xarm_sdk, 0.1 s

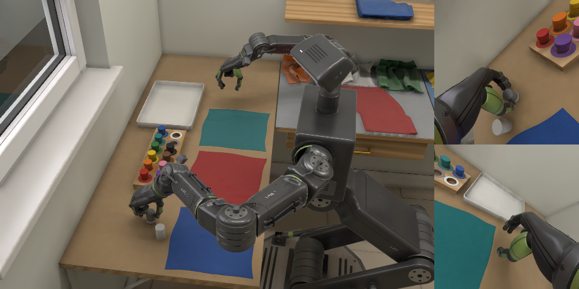R 395 -373 124, 1 0 -100, 100 -9 1, 43, tips 15 18 124, 24 76 125, 7 76 125, -10 40 66, -22 39 59. L 509 274 41, 0 0 -100, -100 6 0, 35, tips 15 -22 124, 24 -72 125, 6 -72 125, -10 -40 66, -21 -39 60. Base. Camera 52 1250 1141, 19 -76 -62, -97 -23 -1
right.set_servo_cartesian([394.9, -372.9, 124.3, 179.4, -0.2, 84.6])
right.set_gripper_position(384)
right.move_thumb(15.0, 17.8, 124.1)
right.move_index(23.9, 76.4, 125.1)
right.move_middle(6.8, 76.0, 124.6)
right.move_ring(-9.7, 40.5, 65.5)
right.move_little(-21.6, 39.2, 59.2)
left.set_servo_cartesian([508.7, 274.4, 41.0, 179.8, -0.1, -93.4])
left.set_gripper_position(309)
left.move_thumb(15.2, -22.1, 124.2)
left.move_index(24.2, -72.0, 125.0)
left.move_middle(5.8, -72.1, 124.9)
left.move_ring(-9.9, -40.1, 65.8)
left.move_little(-21.4, -38.9, 59.7)
base.move(0.0, 0.0, 0.0)

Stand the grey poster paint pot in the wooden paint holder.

right.set_servo_cartesian([394.6, -372.7, 124.5, 179.4, -0.2, 84.6])
right.set_gripper_position(385)
right.move_thumb(15.1, 17.6, 124.1)
right.move_index(23.8, 76.4, 125.1)
right.move_middle(6.7, 76.1, 124.6)
right.move_ring(-9.8, 40.5, 64.9)
right.move_little(-21.5, 39.1, 58.5)
left.set_servo_cartesian([508.9, 274.1, 40.4, 179.8, -0.1, -93.4])
left.set_gripper_position(251)
left.move_thumb(15.1, -25.0, 124.2)
left.move_index(24.2, -68.0, 125.0)
left.move_middle(5.8, -68.1, 124.9)
left.move_little(-21.1, -38.9, 59.9)
base.move(0.1, -0.1, 0.0)
